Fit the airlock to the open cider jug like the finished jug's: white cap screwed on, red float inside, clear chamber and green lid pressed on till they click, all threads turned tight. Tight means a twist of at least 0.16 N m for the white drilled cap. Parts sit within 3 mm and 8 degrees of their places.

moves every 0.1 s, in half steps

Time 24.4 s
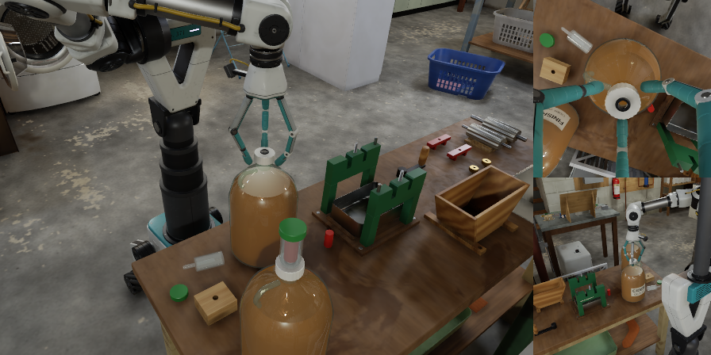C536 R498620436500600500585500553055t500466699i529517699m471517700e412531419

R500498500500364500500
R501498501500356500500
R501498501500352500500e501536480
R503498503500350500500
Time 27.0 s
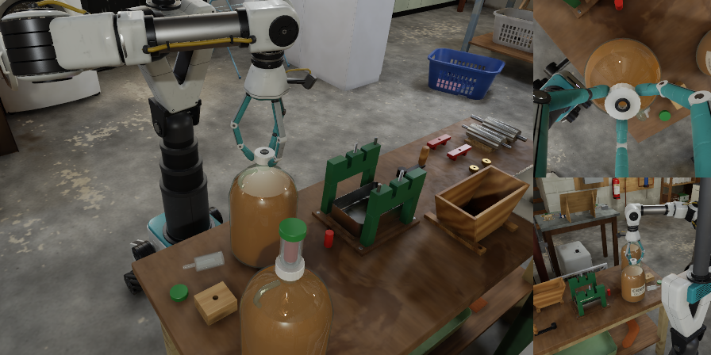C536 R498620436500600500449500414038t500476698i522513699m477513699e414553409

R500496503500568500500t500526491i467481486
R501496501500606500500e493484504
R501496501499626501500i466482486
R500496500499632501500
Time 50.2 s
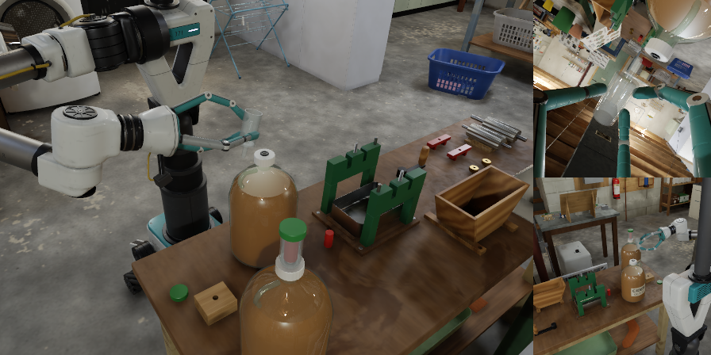C536 R490596426584519551448503585034t500471699i517512698m484512698e345582421

R542508570523488472500
R530540555519490476500
R518552533513494485500
R508546520509496489500
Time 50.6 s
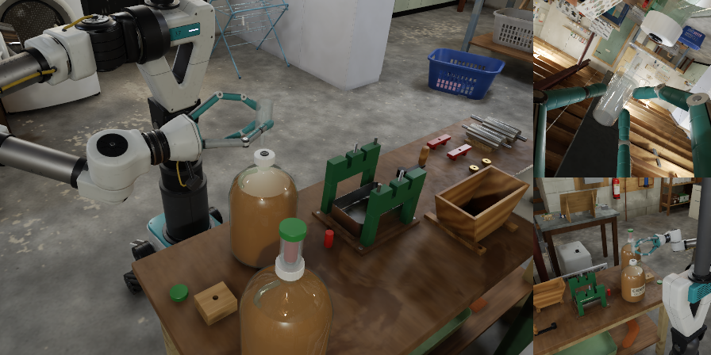C536 R496598436582501557443501582034t500471699i517512698m484512698e349586418

R503528511504498493500
hold
hold
hold
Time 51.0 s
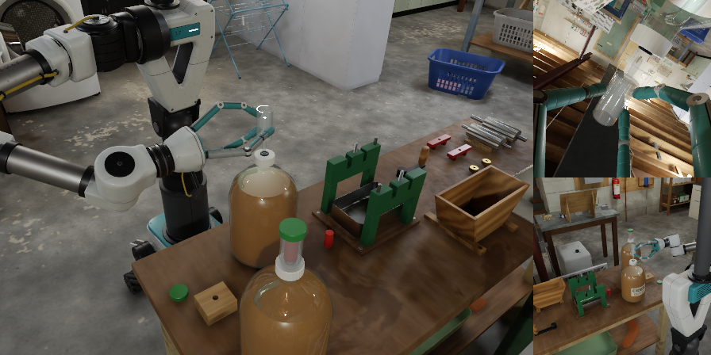C536 R496602437581497558442501581034t500471699i517512698m484512698e350588417

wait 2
R501502504500500503500
R503504506
R503508506
R501508504
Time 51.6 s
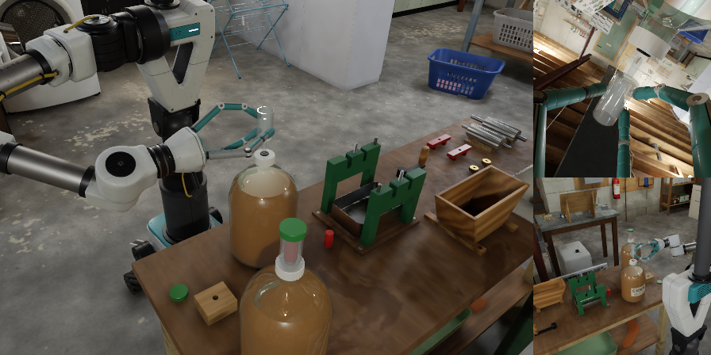C536 R496603437581498558442500581034t500471699i517512698m484512698e351588417

R501510504
R500510503
R500510503
R500512503
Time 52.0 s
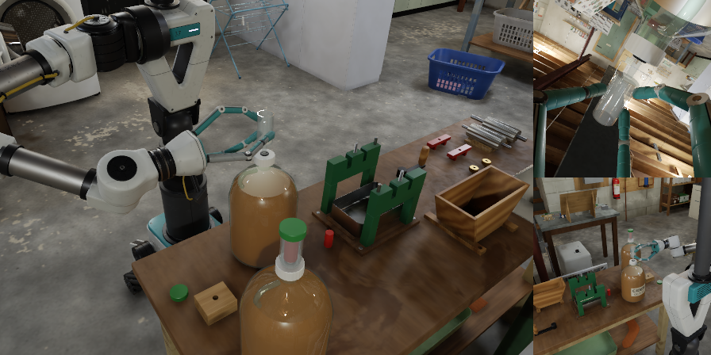C536 R496605437581498558442500581034t500471699i517512698m484512698e351589417

R500512503
R500514503
R500514503
R500514503m504490498
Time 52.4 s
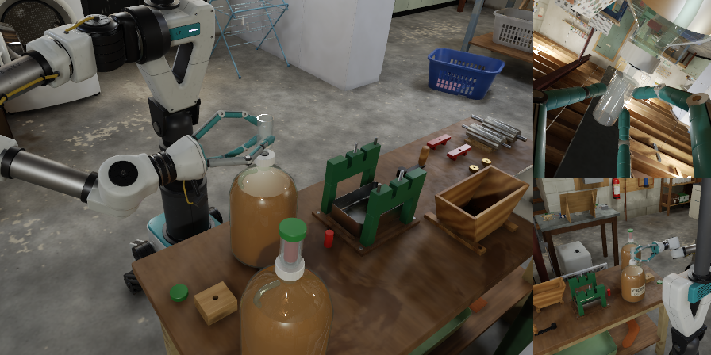C536 R496607437581498558442500581034t500471699i517512698m484512698e351589417

R500512503e501496499
R500512503i492493497m506493497
R500512503
R500512503
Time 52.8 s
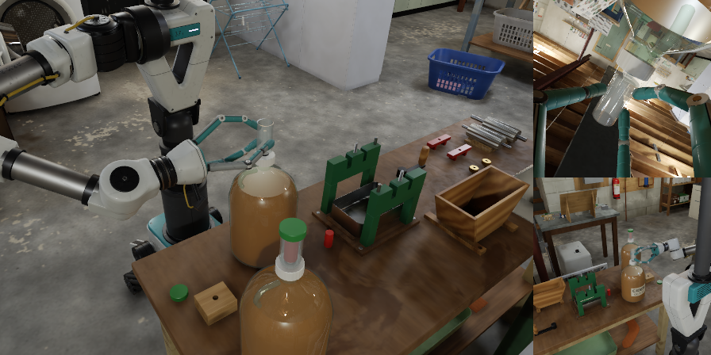C536 R496610437581498558442500581033t500471699i516513698m485513697e352589417

hold
hold
R501500504
Ri494492497m506493498
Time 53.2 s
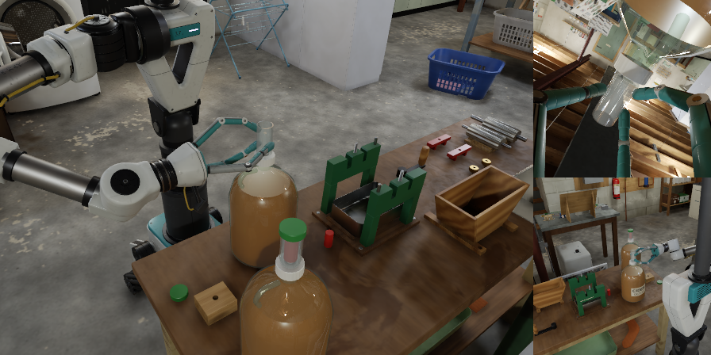C536 R496611437581498558442500581033t500471699i516513698m484513697e352589417

hold
hold
Rt500522494i484486493m517486493
R500500503t500533489i470478485m531478485
Rt500537487i466475482m534476482
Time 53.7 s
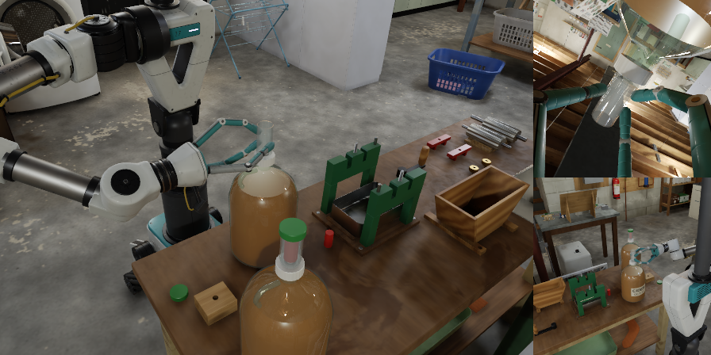C536 R496611437581498558442500581024t500472699i508511695m494511695e352589417

R500502503t500539485i477476486m520477487
R500506503t500538486i482476488m517476489
R500510503i483474489m516475489
R499514501
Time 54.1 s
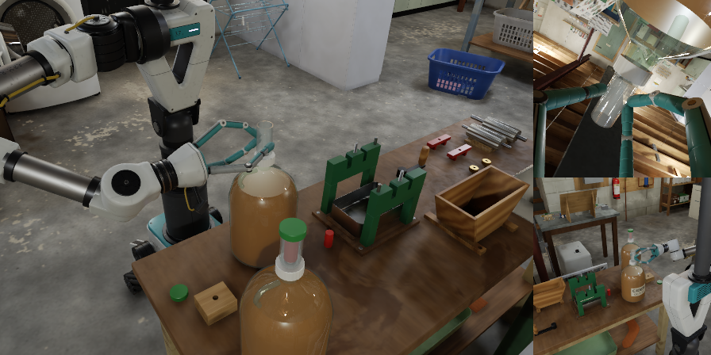C536 R496611437581498558442501581022t500471699i504511694m495511694e352589416

R499516501i485473489m516474488
R501518501
R500518500i488473489m516474488
R500518500
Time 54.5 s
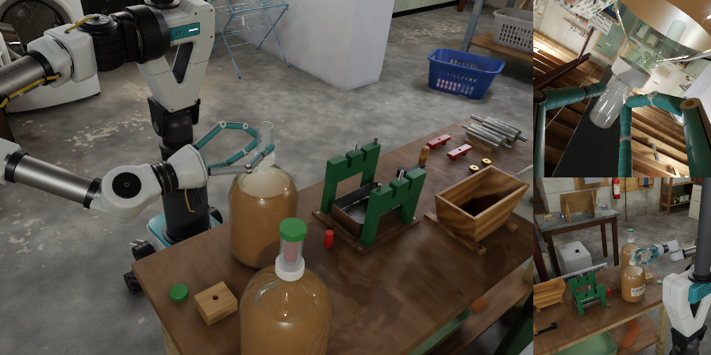C536 R496612438581497558442502581021t500470699i503510694m494510695e352590416

Ri478479485m525479485
R500510500
R500502500
R499492501
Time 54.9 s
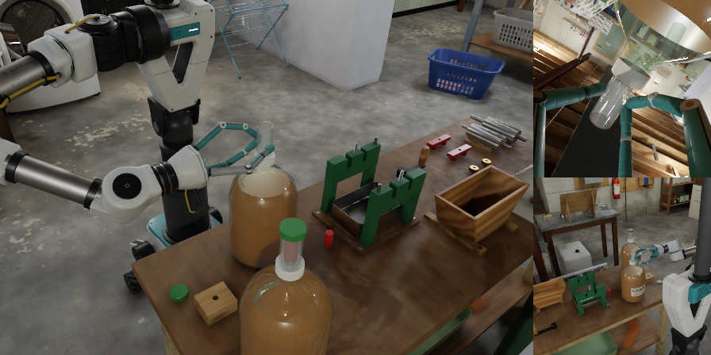C536 R496612437581497558442502581022t500471699i502511694m494510695e352590416

R499486501
R499486501
hold
Rt500537487i476477484m522477486
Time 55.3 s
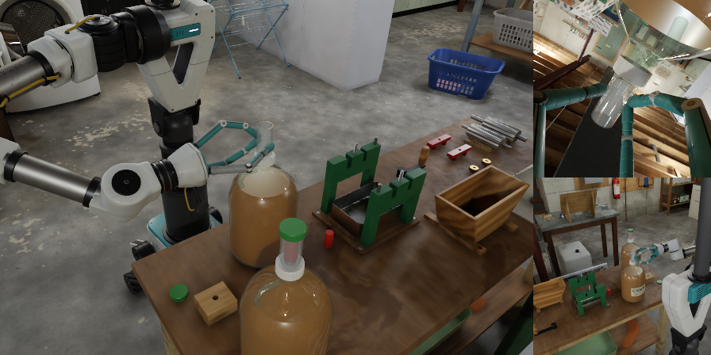C536 R496611437581498558442500581022t500472698i504511694m496511694e352590417

hold
hold
R500498503i477478486m523478486
hold
hold
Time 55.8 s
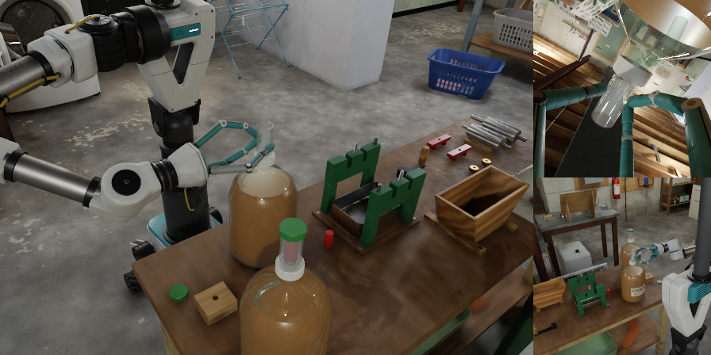C536 R496611437581498558442500581022t500472698i504511694m496511694e352590417

R500496503
R500498503
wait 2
Ri478478486m522478486
Rt500527492i484484491m516484491
Rt500508498i496495498m504495498
Rt500499500i502500500m498500500
Rt500499500i502500500m497500500
Rt500499500i502500500m497500500
Rt500499500i502500500m497501500
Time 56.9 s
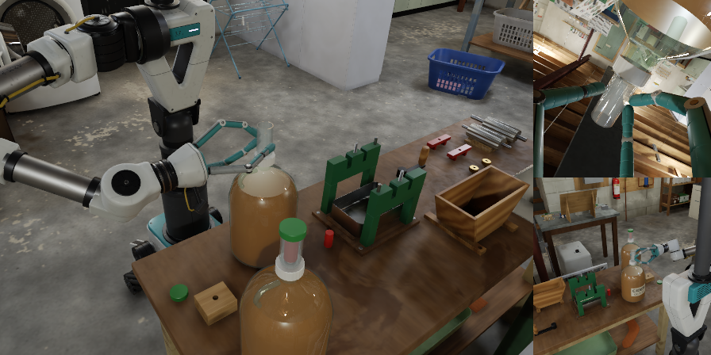C536 R496611437581498558442500581028t500468699i507513695m493513695e352590417

Rt500494500i510503502m490503502
Rt500487501i525508504m475508504
Ri526508504m477506504
Rt500496500i515504502
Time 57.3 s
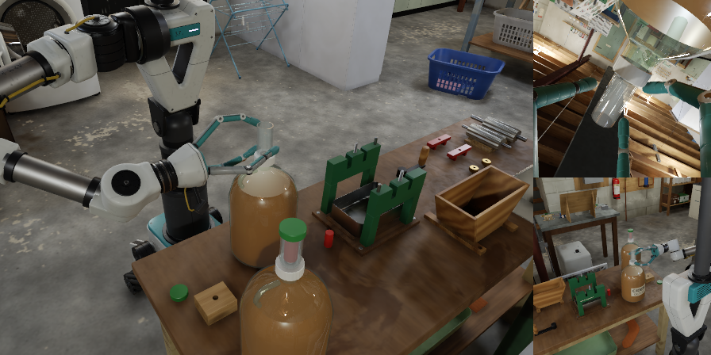C536 R496611437581498558442500581067t500456700i532521699m469520699e352590417

R499496501t500502500
R492494497499500501500t500503500i500499500
R481490488498498504500t500503500m499500500
R464488476494498508500
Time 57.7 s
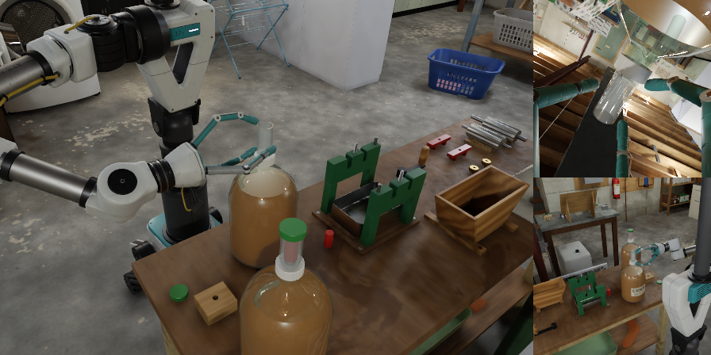C536 R495611436581499558442500581066t500460699i534520699m467520699e351589417

R450486462490496512500
R438480443487492518500
R434470430482490522500t500503500i498498500m502498500
R450458427481488526500t500509500i493495500m507495500
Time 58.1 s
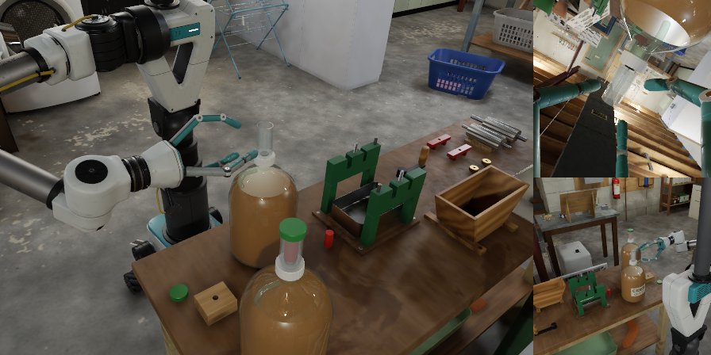C536 R485608427578512561439500579062t500462699i533519699m468519699e347586420

R476448434479488528500t500501500i499499500m501499500
R518442452475488529500t500510498i486492497m513492497
R559442472472486532500t500503500i498499500m502499500e588448450
R599448494468484536500t500504501i497499501m503499501
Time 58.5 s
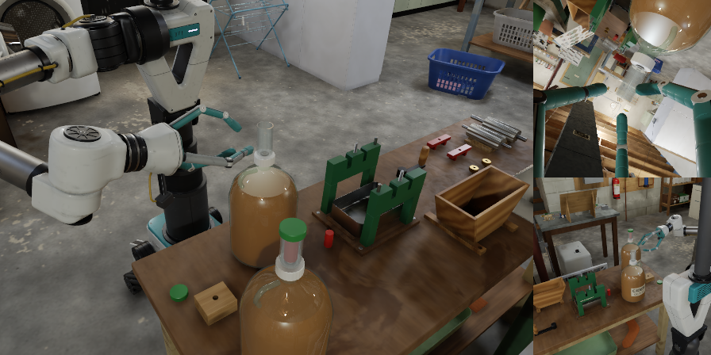C536 R487601419570532563433500574045t500470699i525514699m476514698e354581415

R627460512462482541500t500505499i493496499m507496499
R641480529456480544500t500519494i476486492m524486492
R642500542452480545500t500505499i496497499m504498499
R636524550449480543500t500493503i510506504m489506504e691404487
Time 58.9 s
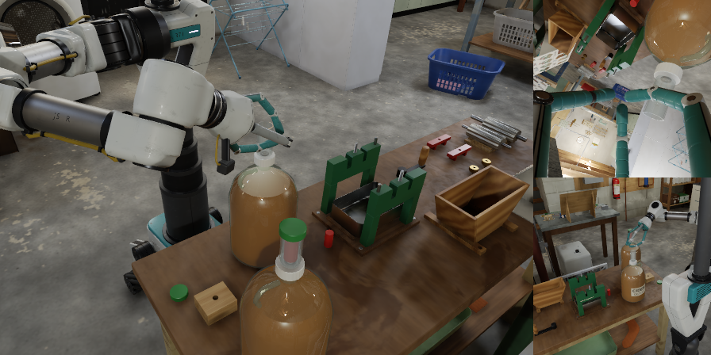C536 R508601423552562559425499566021t500480697i513507696m487508696e381567406

R629546554448480541500i515509505m485509505e689408505
R617568557447478540500e683416522
R606586557445480538500e684434535
R593604555444480537500e674452544
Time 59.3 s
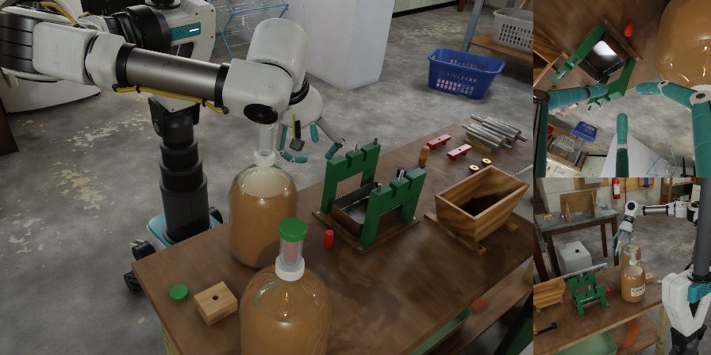C536 R526614430528586543417499556043t500472700i524514699m476514699e412552409

R582618552444480534500e671464555
R568632549445480532500
R557644543448482530500
R543650537454486524500
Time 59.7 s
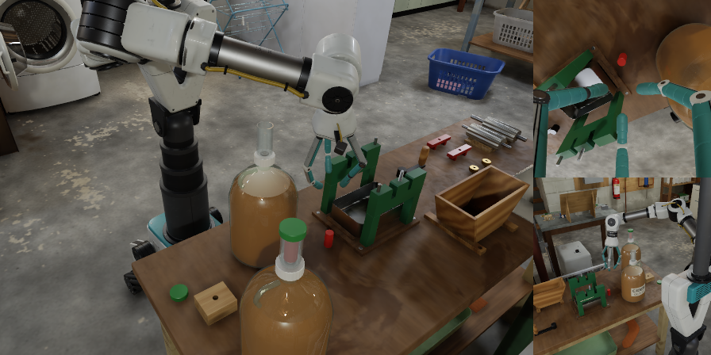C536 R536637436508598517412499547043t500472700i524514699m476514699e439548418

R532652528460490519500
R519642520470494512500e583556529
R511624514480496508500e558566514
R505592509e535554505
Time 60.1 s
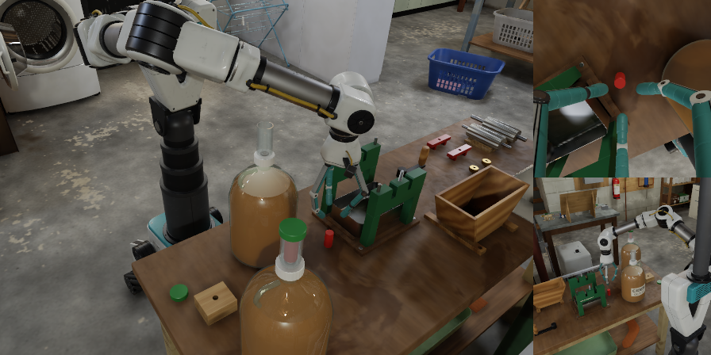C536 R538660438500600501410499544043t500472700i524514699m476514699e455555425

R503562506e520542501
R501532504e508520500
Re504514499
hold
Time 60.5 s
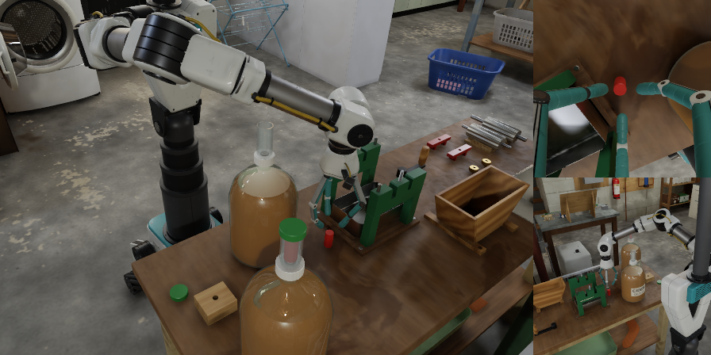C536 R539666438499600500410499543043t500472700i524514699m476514699e457559425

hold
hold
R501500501t500501500
R503508503i499499500m501499500
R506522503499500499500t500505499i493496499m506496499
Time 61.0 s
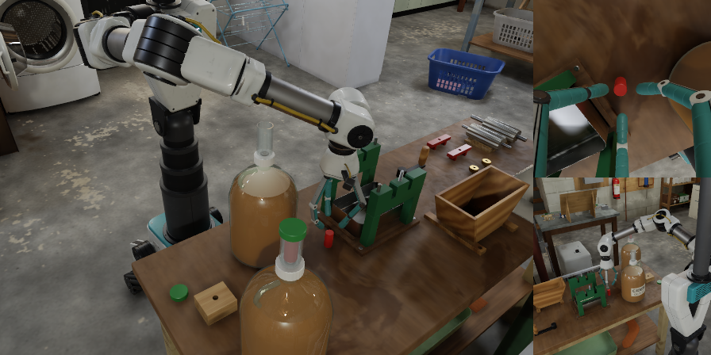C536 R539667438500600500410499543041t500474700i523513699m477513699e457560425

R506538503t500502500i498499500m501499500
R504550502499502499500t500502500i498499500m502499500
R501548501i501501501m500500501
R500536503
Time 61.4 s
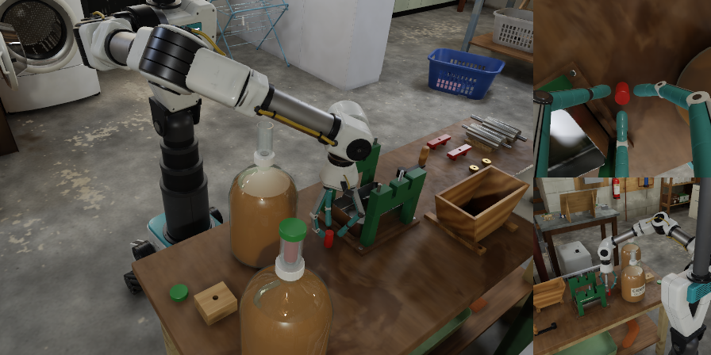C536 R540674438500600500410500544035t500476699i521512700m479512700e459564425

R500520506
hold
R500502503
Rt500502500i497498499m503498499
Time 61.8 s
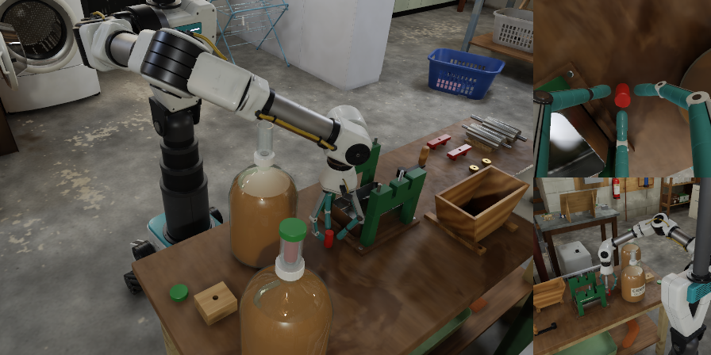C536 R540676438500600500410500544035t500477699i521512700m480512700e459565425

Rt500504500i495497499m505497499
Rt500504500i495497500m505498500
Rt500504500i496498500m504498500
Rt500503499i497498499m503498499
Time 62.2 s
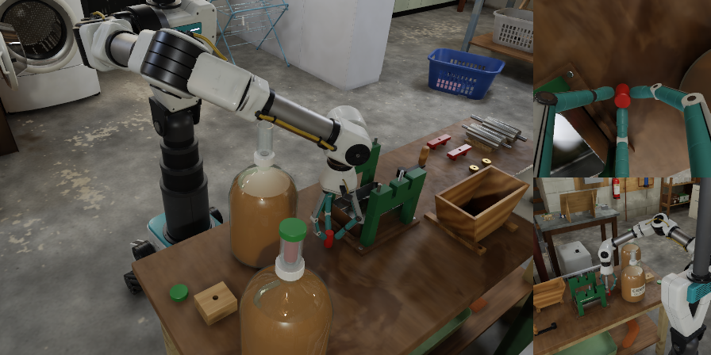C536 R540677438500600500410500544022t500482699i515509699m485509699e459566425

Rt500507498i492495497m508495497
Rt500504501i497498501m502499501
Rt500498501i501501501m499501501
Rt500502499i496497498m505497498
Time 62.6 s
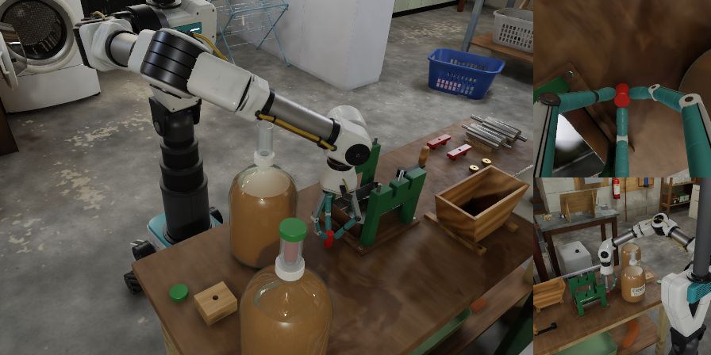C536 R540676438500600500410500544019t500483700i514508700m487508699e459566425

Rt500507497i490494495m511493495
Rt500509496i488493495m512493495
Ri489494496m511494496
hold
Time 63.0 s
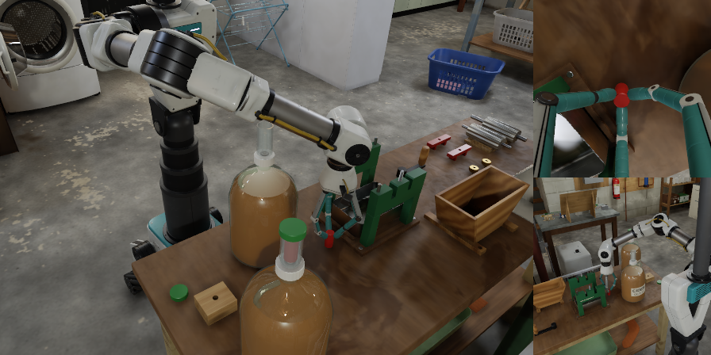C536 R540677438500600500410500544016t500485698i512507698m488507698e459566425

Rt500507498
hold
hold
R500484500
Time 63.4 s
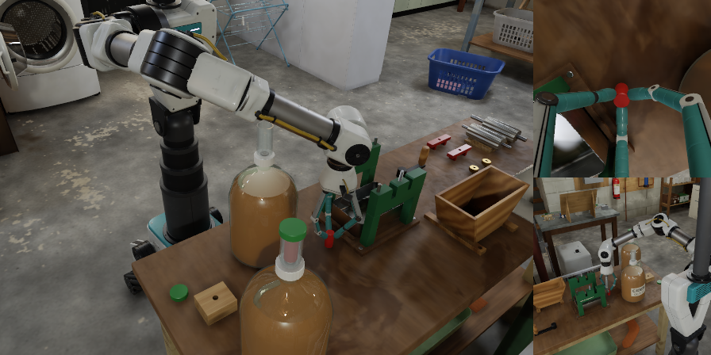C536 R540677438500600500410500544016t500485698i512507698m488507698e459566425

R500466497
R500430486
R499396473
R497366459
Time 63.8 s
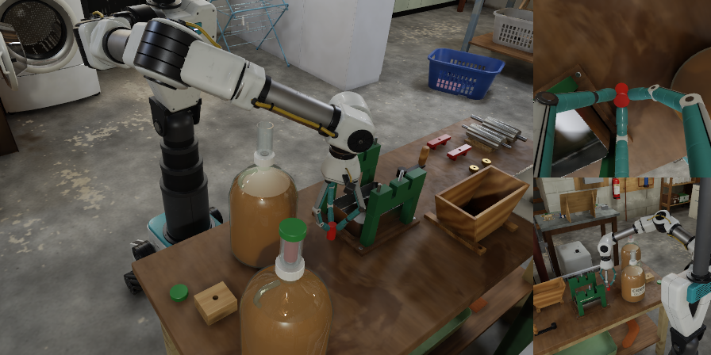C536 R540665435500600500410501544016t500485698i512507698m488507698e457561424

R491348450e460434496
R481340451e456428497
R474336455e452428499
R463334466e448428500
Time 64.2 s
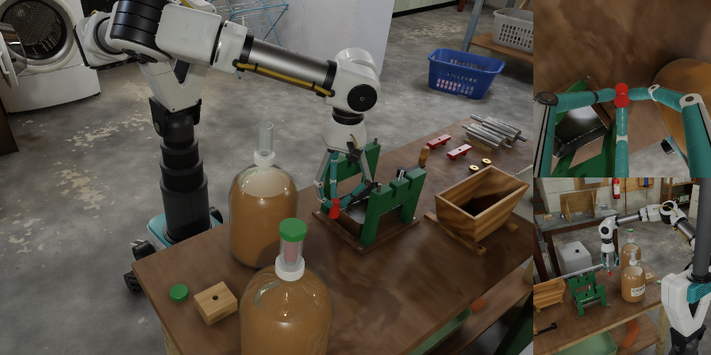C536 R537640427501600500410501544016t500485698i512507698m488507698e450549424

R455334476e445428503
R445334489e439428505
R436338500e435430507
R427342514e429430509
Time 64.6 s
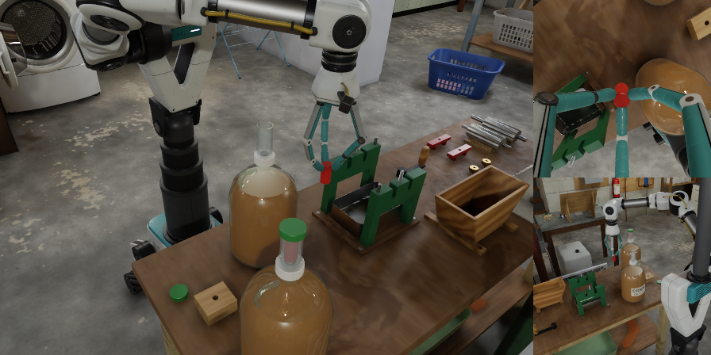C536 R528613424501600500410501544016t500485698i512507698m488507698e439537424

R420348526e426432512
R413356542e420434515
R407366553m512495496e419440516
R401384564e415448515
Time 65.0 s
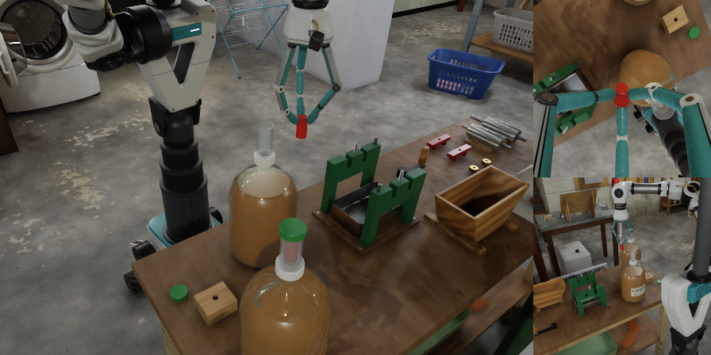C536 R516593429501600499410501544016t500485698i512507698m488507698e425525426

R401406569e416458513
R413446566e428472508
R433482555
R458510537
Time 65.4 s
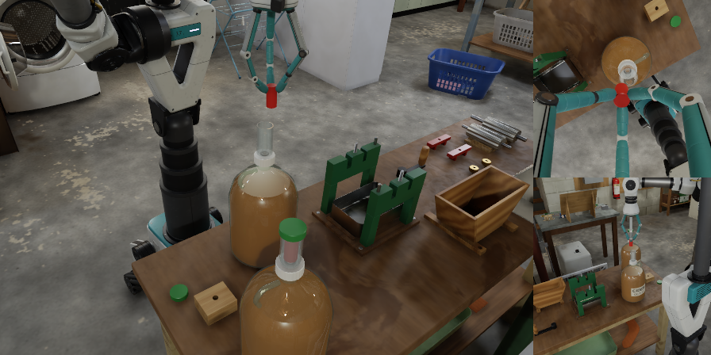C536 R500582440501600499410501544016t500485698i512507698m488507698e412519428

R478520523
R490516512
R497508508501500501500
hold
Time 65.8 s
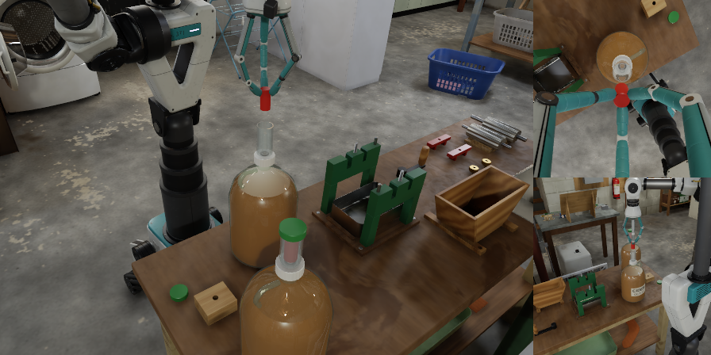C536 R498585442500600500410500544016t500485698i512507698m488507698e410519427

hold
hold
R500504494
R500512486
R501524475501500501500
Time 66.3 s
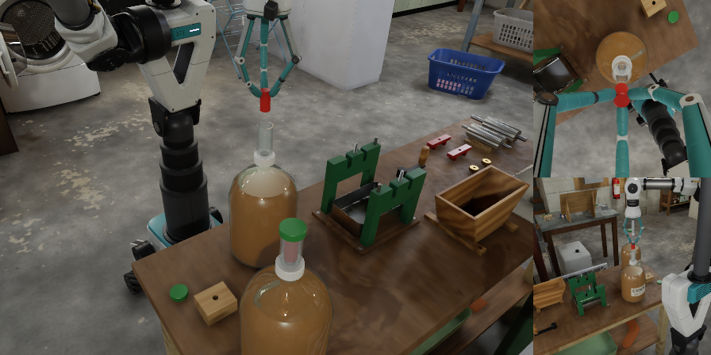C536 R498585441500600500410500544016t500485698i512507698m488507698e410520427

R501534472
R502542479t500506499i489494496m511493496
R502548490
R501548499
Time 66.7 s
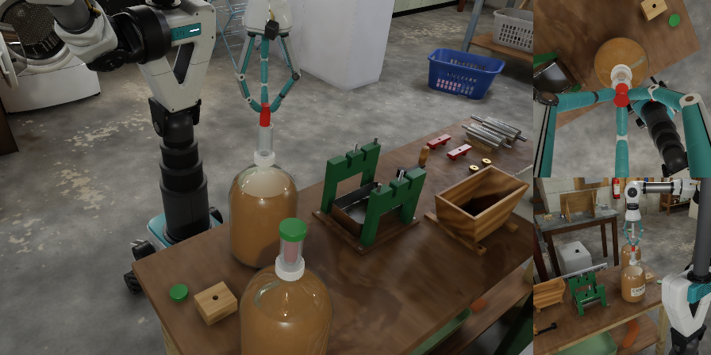C536 R498592437499600501410499544016t500484698i512507698m488506698e410523424

R500542503
R500530503e499508493
R498522504
hold
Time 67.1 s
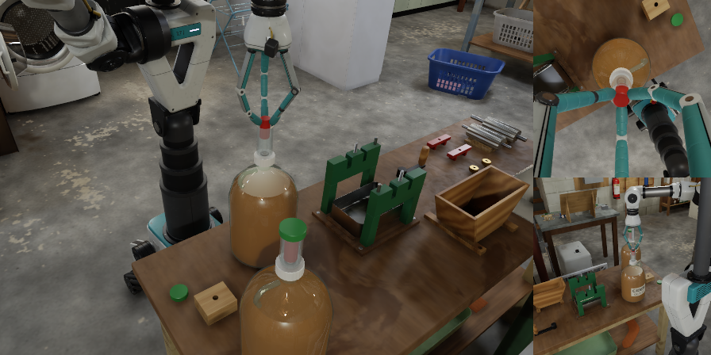C536 R498598436499600501410499544016t500484699i512507698m488506698e410525423

hold
hold
hold
hold
Rt500504499i495497498m506497498
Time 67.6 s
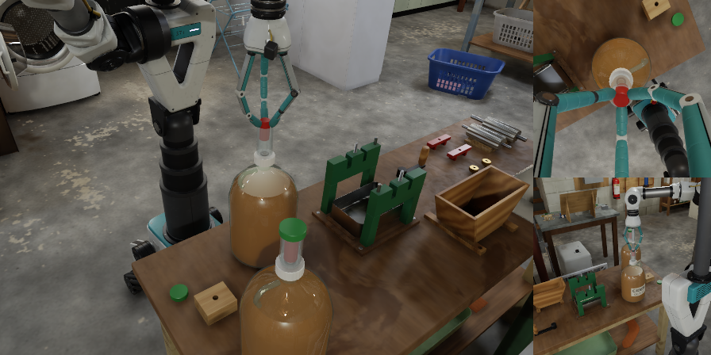C536 R498599436499600501410499544016t500484699i512507698m488506698e410525423

Rt500499500i500500501m500500501
Ri501501500m499500500
Rt500498500i501501500m499501500
Rt500498500i502501499m498501499
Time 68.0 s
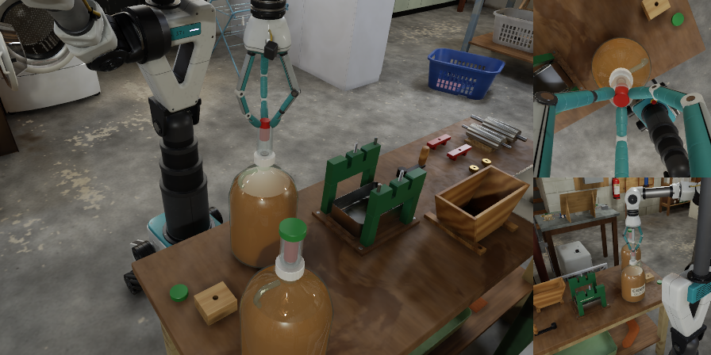C536 R498599436499600501410499544020t500482699i514508699m486507699e410525423

hold
Ri502501500m497502500
Rt500499500i502502501m497502501
R499494501i502502501m498502501
R497484500t500499501i502501501
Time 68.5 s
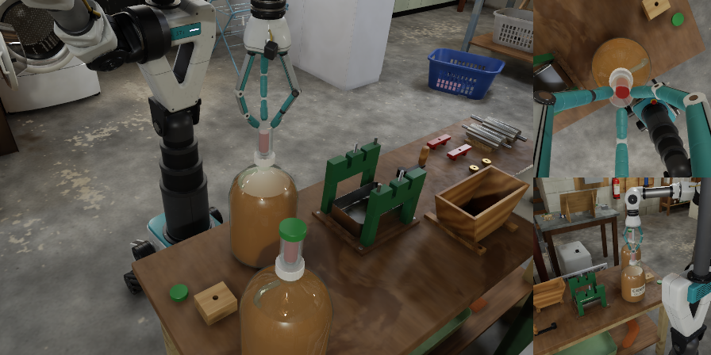C536 R498599436499600501410499544026t500480699i517510699m483509699e410525423

R487470493
R471454481499498501500m499501500
R447456462499494501500t500494500i505503500m494503500
R421470443500488500500t500488500i510506500m490506500
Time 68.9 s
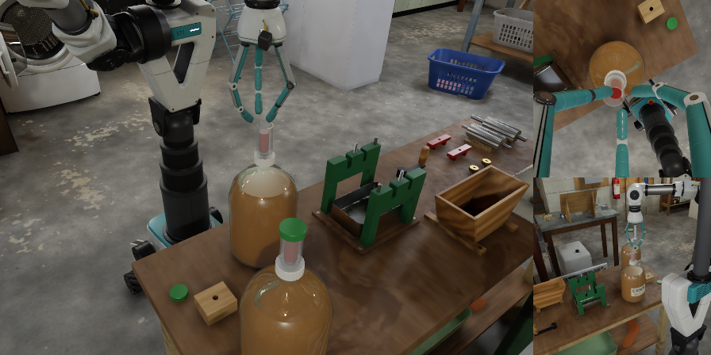C536 R494593433499600500410499543031t500478700i519511699m481511699e406524423

R403500427500478500500t500485500i513508500m487508500e400536476
R392532418500470500500e390554472
R393562417499460501500i505503500e395566470
R399588422499454501500e400578470
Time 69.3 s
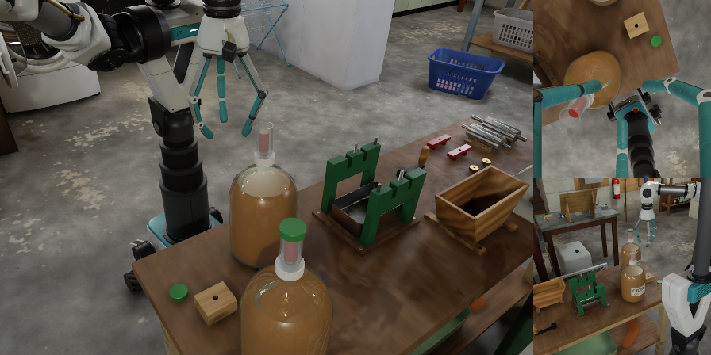C536 R478596420500600500404500529061t500463700i532518699m468519699e389532418

R410608428499450501500e410584472
R418624437499448501500e417588477
R429634443500446500500e431588480
R438642452500444500500e438586484
